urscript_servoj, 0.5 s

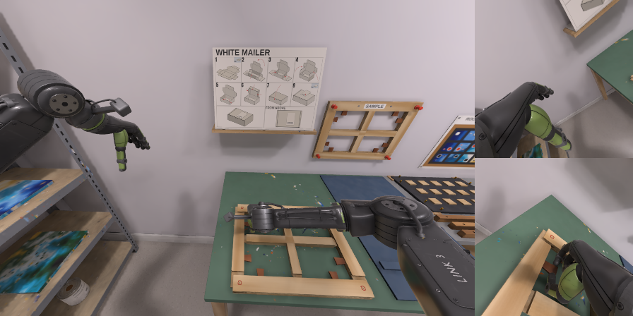R joints 79 23 -106 99 35 -68 94, 513 -35 6, 3 2 -100, 100 2 3, 9, tips 18 30 107, 18 62 108, 7 45 62, -10 42 56, -22 42 51. L joints 94 64 -61 102 76 -91 35, 502 331 337, 1 0 -100, -100 0 -1, 96, tips 15 12 123, 21 -106 124, 4 -106 125, -13 -107 122, -28 -104 102. Torso joints 399. Base. Camera 112 6 589, 84 4 -54, 5 -100 0
servoj([1.3820, 0.4026, -1.8579, 1.7292, 0.6083, -1.1783, 1.6364]) # right
rq_move(231) # right
set_thumb([0.018, 0.030, 0.107]) # right
set_index([0.018, 0.062, 0.108]) # right
set_middle([0.007, 0.045, 0.062]) # right
set_ring([-0.010, 0.042, 0.056]) # right
set_little([-0.022, 0.042, 0.051]) # right
servoj([1.6390, 1.1136, -1.0639, 1.7882, 1.3225, -1.5910, 0.6046]) # left
rq_move(0) # left
set_thumb([0.015, 0.012, 0.123]) # left
set_index([0.021, -0.106, 0.124]) # left
set_middle([0.004, -0.106, 0.125]) # left
set_ring([-0.013, -0.107, 0.122]) # left
set_little([-0.028, -0.104, 0.102]) # left
set_torso([0.399])
set_base([0.000, 0.000, 0.0000])

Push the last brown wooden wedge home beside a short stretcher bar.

servoj([1.3786, 0.3891, -1.8544, 1.7219, 0.6085, -1.1847, 1.6385]) # right
rq_move(255) # right
set_thumb([0.018, 0.037, 0.103]) # right
set_index([0.020, 0.054, 0.105]) # right
set_ring([-0.010, 0.042, 0.057]) # right
set_little([-0.021, 0.042, 0.051]) # right
set_base([0.000, 0.000, 0.0001])
